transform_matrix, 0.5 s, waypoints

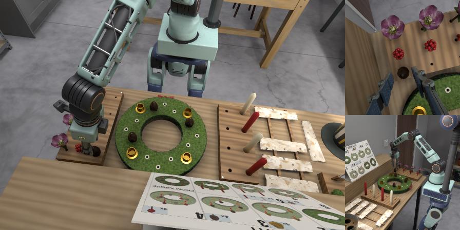R 590 -252 86, 0 -21 -98, -100 -1 1, 46. Base. Camera 853 7 716, -56 0 -83, -11 99 7
matrix: 0.012 -1.000 -0.003 0.590 -0.978 -0.011 -0.207 -0.252 0.207 0.005 -0.978 0.086; gripper: 0.046
base: 0.000 0.000 0.000

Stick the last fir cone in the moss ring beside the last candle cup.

matrix: 0.004 -1.000 -0.003 0.591 -0.978 -0.003 -0.208 -0.251 0.208 0.004 -0.978 0.046
